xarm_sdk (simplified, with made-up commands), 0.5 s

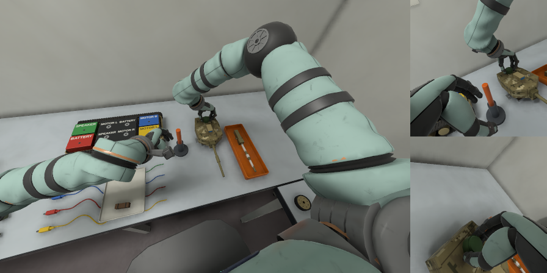R 576 -234 863, 0 0 -100, -1 -100 0, 25, tips 14 20 104, 19 58 105, 3 56 105. L 418 -41 951, 2 -46 -89, -99 10 -8, 47, tips 13 -10 104, 17 -69 106, 3 -69 105. Base. Head -22 43. Camera 158 -31 1322, 55 -27 -79, -37 -93 6
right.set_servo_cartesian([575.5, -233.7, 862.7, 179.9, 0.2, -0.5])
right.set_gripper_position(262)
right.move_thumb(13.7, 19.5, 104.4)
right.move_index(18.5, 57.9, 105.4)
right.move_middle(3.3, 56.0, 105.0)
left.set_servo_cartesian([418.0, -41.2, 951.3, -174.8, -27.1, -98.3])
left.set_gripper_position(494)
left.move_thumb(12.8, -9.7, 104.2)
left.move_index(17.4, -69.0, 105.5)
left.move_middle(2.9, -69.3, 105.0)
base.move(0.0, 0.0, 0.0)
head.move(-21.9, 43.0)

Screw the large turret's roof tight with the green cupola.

right.set_servo_cartesian([576.9, -233.6, 862.9, 180.2, 0.0, 41.6])
right.set_gripper_position(375)
right.move_thumb(13.2, 13.9, 104.5)
right.move_index(18.4, 64.4, 105.5)
right.move_middle(3.1, 63.0, 105.2)
left.set_servo_cartesian([417.8, -40.9, 951.3, -174.8, -27.1, -98.3])
left.set_gripper_position(495)
left.move_thumb(12.7, -9.2, 104.2)
left.move_index(17.4, -68.3, 105.5)
left.move_middle(2.9, -68.5, 105.0)
